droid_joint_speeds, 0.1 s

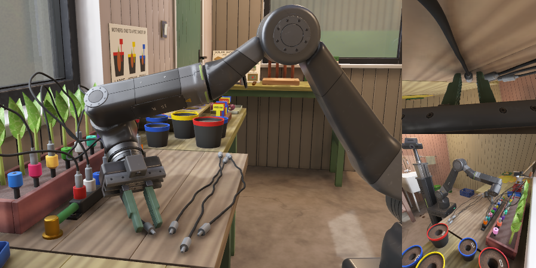R joints 3 48 54 44 103 61, 599 78 15, -35 69 -63, -89 -45 0, 24. Torso joints 227. Base. Camera 522 716 314, -2 -98 -22, -100 2 0

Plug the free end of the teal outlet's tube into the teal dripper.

[0.00, 0.00, 0.00, 0.00, 0.00, 0.00, 1.00, 0.000, 0.000, 0.000, 0.00]
